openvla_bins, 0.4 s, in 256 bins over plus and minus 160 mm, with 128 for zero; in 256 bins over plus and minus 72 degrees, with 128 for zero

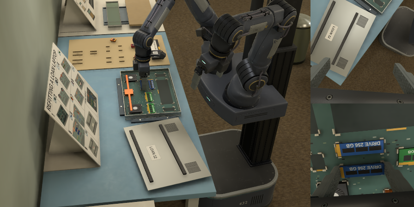R -55 -97 1949, -1 80 61, 12 60 -79, 75. L 175 -82 1427, -19 63 75, 78 -37 51, 110. Base. Camera 1907, 1 -80 -60

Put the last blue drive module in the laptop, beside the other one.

128 129 129 128 128 128 208 128 128 128 128 128 128 255 128 128 128
